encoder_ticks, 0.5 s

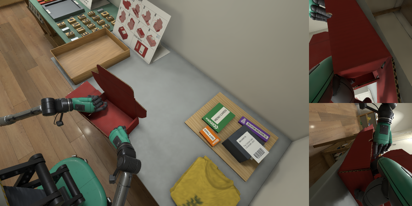R joints 33 45 -36 104 89 -52 -90, 505 -87 30, 53 28 -80, -26 95 17, 4, tips 13 33 122, 22 52 124, 6 52 125, -10 44 55, -22 42 51. L joints 1 22 -21 125 -1 -42 -51, 514 138 44, 81 36 -46, -41 91 -1, 42, tips 13 -7 121, 15 -84 117, 6 -43 74, -10 -41 66, -21 -40 59. Torso joints 228. Base. Camera 422 -355 734, 37 37 -85, 76 -65 4
2425,2559,1633,3236,3060,1456,1022,4,13,33,122,22,52,124,6,52,125,-10,44,55,-22,42,51,2058,2303,1810,3469,2031,1565,1463,42,13,-7,121,15,-84,117,6,-43,74,-10,-41,66,-21,-40,59,228,0,0,2048

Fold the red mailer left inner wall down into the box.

2418,2549,1625,3212,3062,1457,1001,0,16,49,117,22,45,121,6,43,120,-10,43,56,-22,42,51,2246,2452,1860,3499,2522,1308,1431,40,15,-8,117,15,-84,117,6,-43,74,-10,-40,65,-21,-39,59,227,0,0,2048
